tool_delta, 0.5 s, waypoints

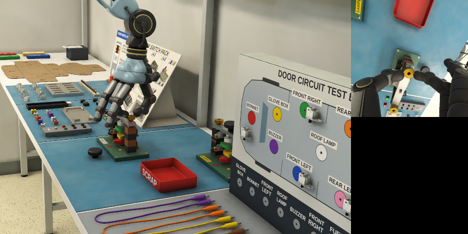R -118 432 1455, -8 100 -6, -75 -10 -66, 20, tips 0 -24 158, 30 94 176, 0 19 161, -30 95 176. Base. Camera 564, 1 28 96, 100 -4 0

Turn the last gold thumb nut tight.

R500501501499503470502t500499500i500501500m500501500r500500500 B500500500
